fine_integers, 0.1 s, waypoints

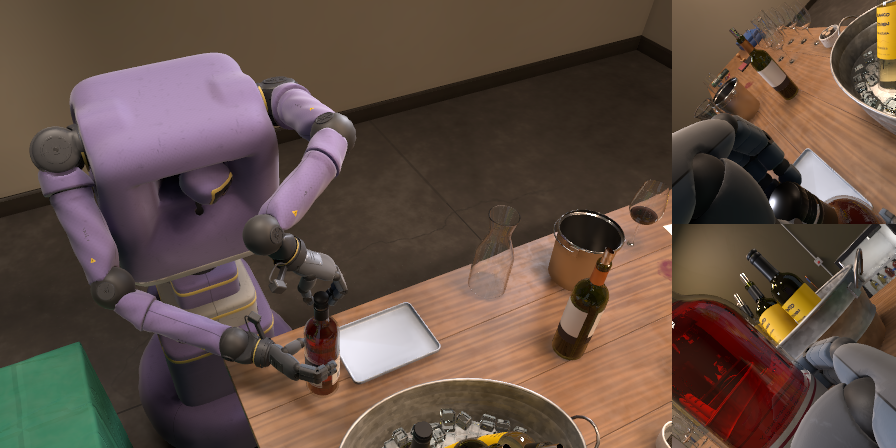R 590 135 867, 11 99 -1, 99 -11 1, 63, tips 17 2 105, 26 81 106, 7 81 106. L 592 132 1050, -1 0 -100, -18 -98 0, 23, tips 15 -19 105, 26 -57 106, 7 -57 106. Camera 1294 -177 1948, -66 32 -68, 43 90 0
58991,13530,86656,-12895,-11733,-12911,6343,1711,233,10542,2632,8134,10627,718,8137,10627,59196,13184,105028,31263,-2905,-125,2321,1549,-1853,10522,2632,-5734,10631,718,-5735,10631

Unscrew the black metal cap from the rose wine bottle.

58919,13525,86609,-12960,-11635,-12969,4869,1898,4205,9870,2632,5268,10141,718,6471,10541,59273,13126,105016,31261,-2945,-113,2810,1573,-1496,10530,2632,-6079,10646,718,-6079,10646
